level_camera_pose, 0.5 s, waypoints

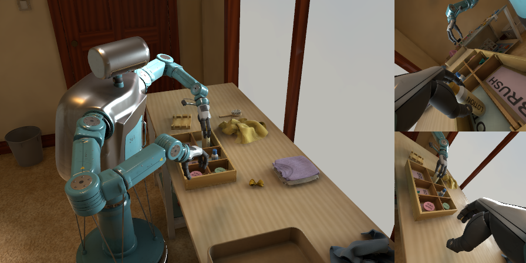R -32 742 1051, 11 98 14, 65 -18 74, 54, tips 15 12 124, 21 81 125, 4 82 125. L 10 828 1470, 7 97 -25, -23 26 94, 40, tips 15 -19 124, 24 -73 125, 7 -75 125. Base. Camera 915, -2 48 87, 100 3 0
R492686513511598514565482574054t500500500i500500500m500500500 L502707618507597475477526594040t500500500i500500500m500500500 B500500500

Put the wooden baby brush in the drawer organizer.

R492686513511598514565482574055t500499500 L502702618507597475477526594043t500502500i499496500m500498500
